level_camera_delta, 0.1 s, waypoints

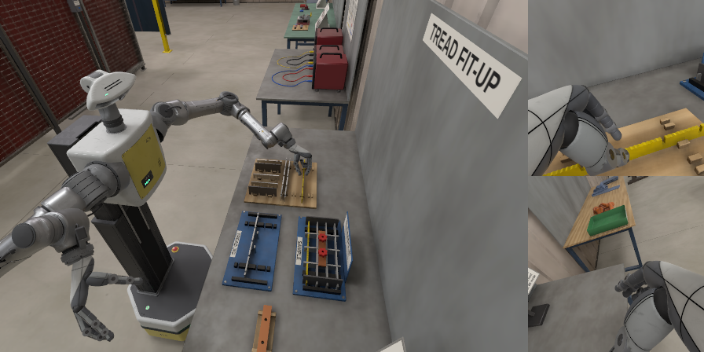R -348 644 284, 78 62 -10, -35 29 -89, 104, tips 9 -10 133, 25 112 135, 7 113 135, -11 113 131. L 170 902 1049, 2 90 -43, -99 7 10, 6, tips 16 -35 135, 17 -66 136, 7 -47 80, -11 -43 71. Base. Camera 959, -2 66 75, 100 3 0

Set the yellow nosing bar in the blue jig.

R500500499500500500500 L500502501501499500501t500500500i500500500m500500500r500500499 B500499500
